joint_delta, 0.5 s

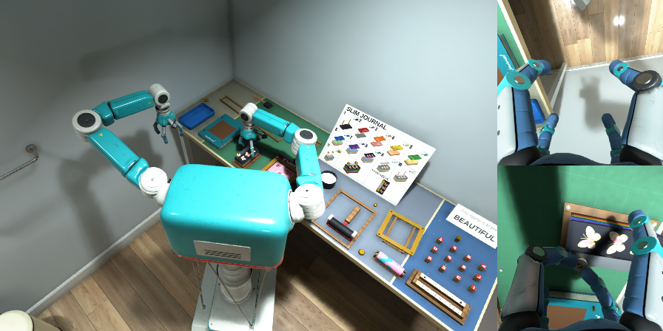R joints 85 17 -66 67 80 -93 -45, 511 -6 61, 0 -1 -100, -35 94 -1, 12, tips 0 -13 111, 76 0 122, 0 12 111, -75 0 121. L joints 112 87 -96 114 -67 86 -134, 404 344 208, -1 0 -100, -100 0 1, 93, tips 0 53 123, 53 0 124, 0 -53 123, -54 0 123. Torso joints 368. Base. Camera -537 -152 1194, 63 9 -77, 13 -99 -1

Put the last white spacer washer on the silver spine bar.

R495497497498496505500488t500506495i500500500m500492494r500500500 L500500500500500500500499t500500500i500500500m500500500
